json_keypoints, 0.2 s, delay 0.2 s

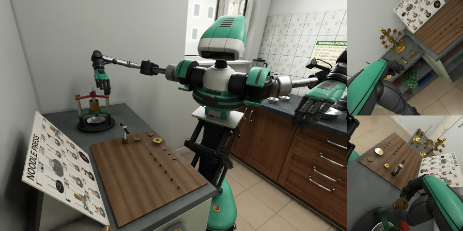R 388 -563 236, 1 1 -100, 39 92 1, 25, tips 16 26 125, 24 66 125, 6 66 125, -10 40 66, -22 39 60. L 322 411 321, 1 0 -100, -87 50 -1, 96, tips 15 12 123, 21 -106 124, 4 -106 125, -13 -107 122, -28 -104 102. Base. Camera 1003 339 539, -77 -51 -39, -57 82 5
{"right": {"points": [386.9, -563.8, 356.2, 379.6, -583.7, 236.0, 397.0, -542.3, 236.4], "thumb": [16.5, 26.0, 124.8], "index": [23.6, 66.0, 125.2], "middle": [5.9, 65.8, 125.0], "ring": [-9.6, 40.3, 66.3], "little": [-21.5, 38.8, 59.8]}, "left": {"points": [321.3, 411.1, 441.4, 271.9, 439.9, 321.0, 372.5, 382.1, 321.8], "thumb": [15.1, 12.0, 123.1], "index": [21.1, -105.7, 124.2], "middle": [4.0, -106.2, 125.3], "ring": [-12.5, -106.9, 121.5], "little": [-28.1, -104.4, 102.2]}, "base": [0.0, 0.0, 0.000]}

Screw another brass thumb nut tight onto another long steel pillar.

{"right": {"points": [387.2, -563.0, 355.2, 376.8, -571.6, 235.2, 397.5, -554.4, 235.2], "thumb": [16.5, 44.7, 118.5], "index": [22.6, 59.4, 122.9], "middle": [5.9, 60.8, 122.0], "ring": [-9.6, 40.4, 61.5], "little": [-20.0, 39.5, 55.3]}, "left": {"points": [321.0, 411.6, 441.3, 271.6, 440.3, 320.9, 372.2, 382.6, 321.7]}, "base": [0.0, 0.0, -0.001]}
